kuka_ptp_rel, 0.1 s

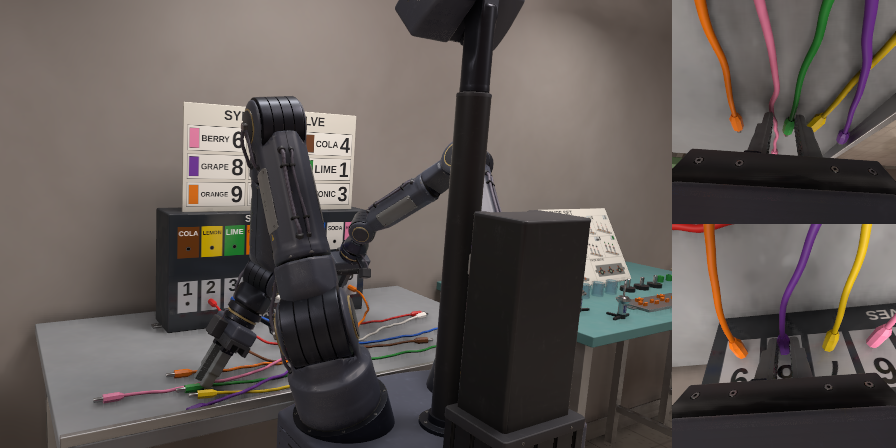R joints -3 38 6 93 -58 28 48, 621 -174 79, 54 0 -84, 0 100 0, 14. L joints -31 30 -28 134 -61 45 150, 319 292 20, 1 53 -85, -100 1 0, 27. Torso joints 502. Base. Camera -673 622 475, 85 -51 -14, -51 -86 5

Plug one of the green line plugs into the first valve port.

R: GRIP(0.0)
L: PTP_REL {A1 0.46, A2 -0.38, A3 -0.63, A4 0.25, A5 -0.81, A6 -0.44, A7 -0.25}
L: GRIP(26.5)
